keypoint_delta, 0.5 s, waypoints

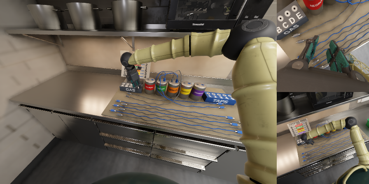R -10 393 605, 23 95 20, 49 6 -87, 36. Base. Camera 603, 0 60 80, 100 0 0

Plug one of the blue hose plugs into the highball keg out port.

R391562550494515462436509447 B500500500
